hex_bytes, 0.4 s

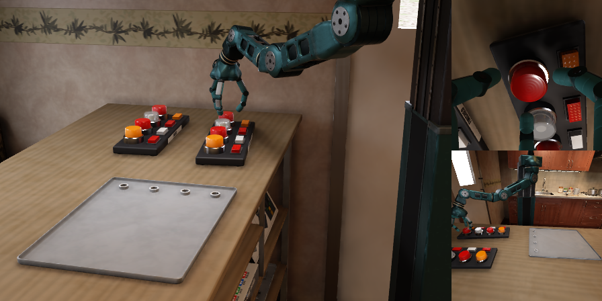R -3 480 1897, -2 100 -2, 63 -1 -78, 68, tips 0 -42 152, 37 21 152, -37 21 153. Base. Camera 1405, 0 31 95, 100 1 0

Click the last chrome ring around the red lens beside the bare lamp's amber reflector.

80380B7AE80080080061D80074380D8A185E7FD76385C7FE800800800
